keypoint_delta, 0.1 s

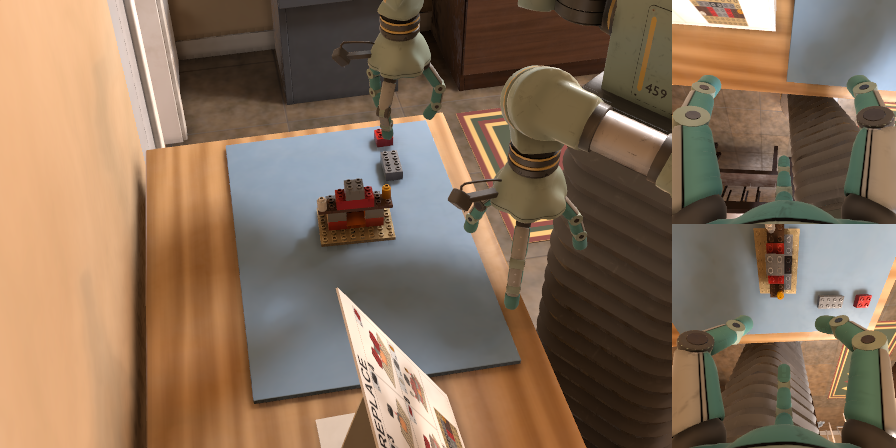R 66 841 1181, 0 100 0, 41 0 91, 79, tips 0 -48 147, 41 24 147, -41 24 147. L 206 821 835, 0 100 0, -69 0 72, 142, tips 0 82 147, 71 -41 147, -71 -41 147. Base. Camera 1066, -3 67 74, 100 4 0

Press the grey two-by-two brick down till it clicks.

done
